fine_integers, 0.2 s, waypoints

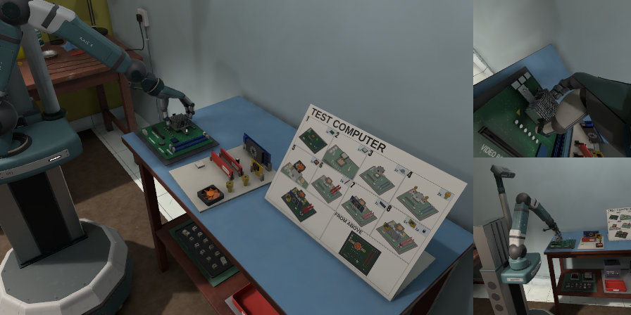R 222 528 62, 25 3 -97, -1 100 3, 69, tips 15 5 124, 21 89 126, 4 88 125. Base. Camera 1270 -2 735, -64 49 -59, 60 80 0
22236,52794,6221,-109,28879,412,6881,1467,471,12433,2071,8864,12551,390,8838,12522,0,0,0

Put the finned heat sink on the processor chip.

22235,52814,8414,-118,28888,426,4635,1467,1671,12433,2071,7764,12551,390,7638,12522,4,0,-1
